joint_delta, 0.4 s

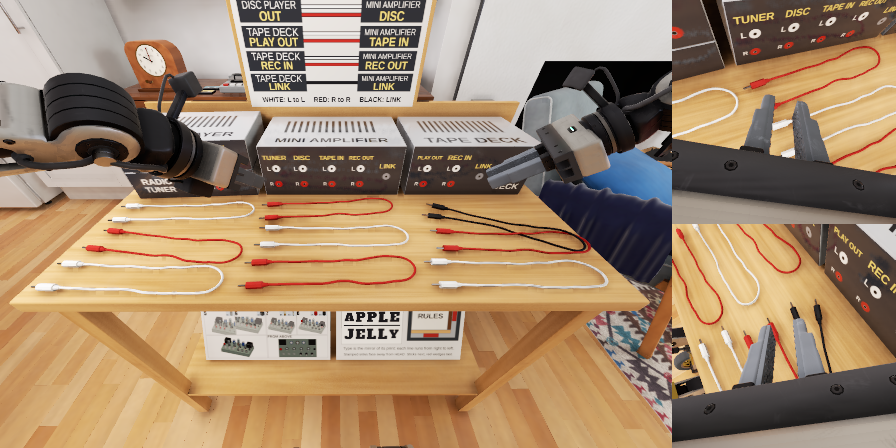R joints 103 72 -97 89 -47 66 -58, 497 -285 124, 27 69 -67, 93 -37 0, 20. L joints 111 58 -104 123 -111 50 47, 495 139 124, 64 -36 -67, -49 -87 0, 20. Torso joints 222. Base. Head -1 41. Camera 124 -1 343, 75 -1 -66, -2 -100 0

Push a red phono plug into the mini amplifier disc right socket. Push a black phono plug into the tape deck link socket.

R487486497484496488492500 L492398497511369655789500 B500500500 E501499
